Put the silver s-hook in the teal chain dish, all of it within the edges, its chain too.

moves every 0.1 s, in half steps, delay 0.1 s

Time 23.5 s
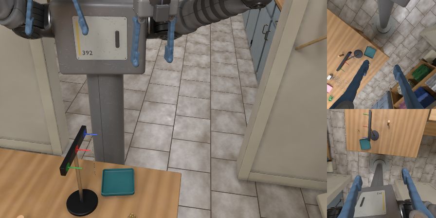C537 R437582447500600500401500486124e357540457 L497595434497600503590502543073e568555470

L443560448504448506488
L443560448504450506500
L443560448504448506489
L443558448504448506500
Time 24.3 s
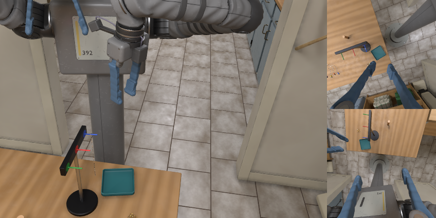C537 R437582447500600500401500486124e357540457 L479613418489599505553502585036e557568453

L445564454504448506500
L449568459504450506500
L453570465504452506500
L463564475502460506500
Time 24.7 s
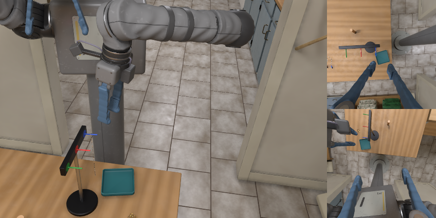C537 R437582447500600500401500486124e357540457 L471624411485599504528501596036e552576448

L472552485502474504500
L484534494
hold
hold
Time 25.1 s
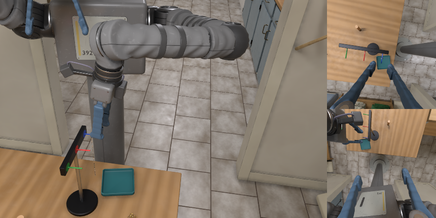C537 R437582447500600500401500486124e357540457 L467631408483598503514499599036e550581446

hold
hold
L500500500498500500495
L498502500
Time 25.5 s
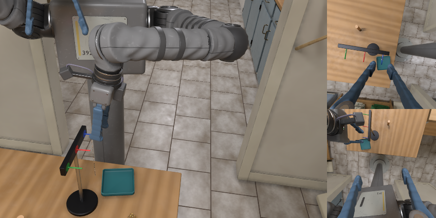C537 R437582447500600500401500486124e357540457 L466632408483598503514500599036e550581446

L494506500500500500491
L488514502
L482520501500500500490
L480522503
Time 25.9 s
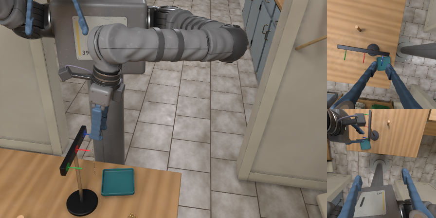C537 R437582447500600500401500486124e357540457 L465634408483598502513500599023e549582445

L480522503500500500495
L484518502
L486514502
hold
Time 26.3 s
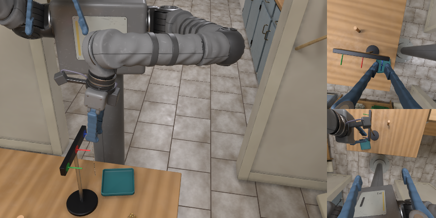C537 R437582447500600500401500486124e357540457 L462637409483599502513500599018e548584444

hold
hold
L500500500500500500495
hold
hold
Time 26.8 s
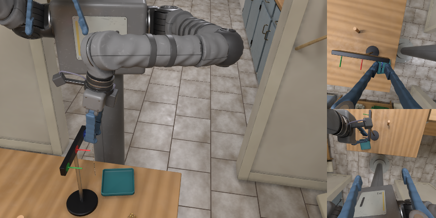C537 R437582447500600500401500486124e357540457 L462637409483598502514500599017e547584444

hold
L500500500500500500496
hold
hold
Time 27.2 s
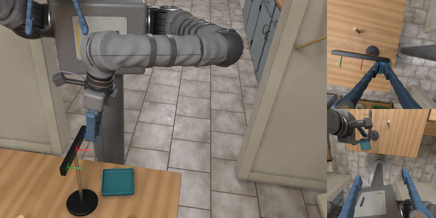C537 R437582447500600500401500486124e357540457 L462637409483598502514500599010e547584444

hold
hold
hold
hold
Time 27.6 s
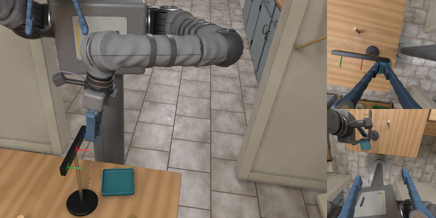C537 R437582447500600500401500486124e357540457 L462637409483598502514500599010e547584444

hold
hold
hold
hold
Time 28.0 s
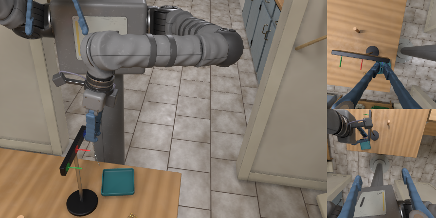C537 R437582447500600500401500486124e357540457 L462637409483598502514500599010e547584444

hold
hold
hold
hold
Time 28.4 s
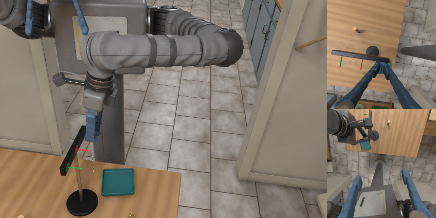C537 R437582447500600500401500486124e357540457 L462637409483598502514500599010e547584444

hold
hold
hold
hold
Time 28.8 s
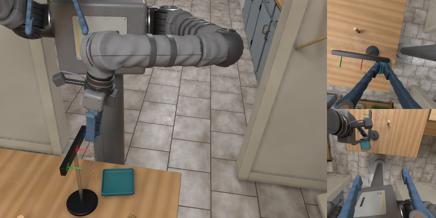C537 R437582447500600500401500486124e357540457 L462637409483598502514500599010e547584444

hold
hold
hold
hold
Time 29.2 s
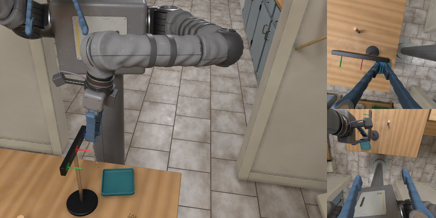C537 R437582447500600500401500486124e357540457 L462637409483598502514500599010e547584444

hold
hold
hold
hold
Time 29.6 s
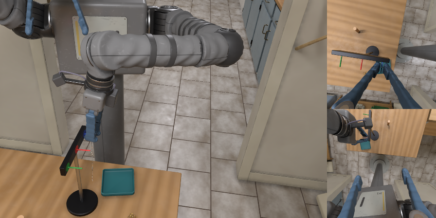C537 R437582447500600500401500486124e357540457 L462637409483598502514500599010e547584444

hold
hold
hold
hold
